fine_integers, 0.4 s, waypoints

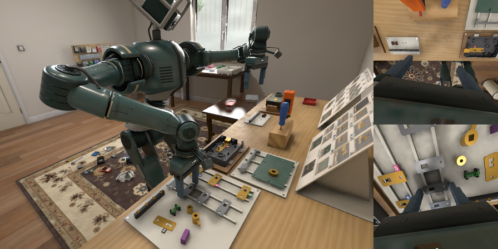R 404 -285 21, 0 0 -100, 0 -100 0, 66. L 401 237 246, -1 0 -100, -22 -98 0, 110. Base. Camera 699 -649 454, -57 71 -42, 79 61 -3
40377,-28470,2115,31413,26,-76,6623,40076,23699,24556,-31211,3445,147,11000,0,0,0

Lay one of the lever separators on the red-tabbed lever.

40376,-28471,1915,31415,22,-64,2623,40076,23698,24557,-31211,3446,149,11000,4,-14,0
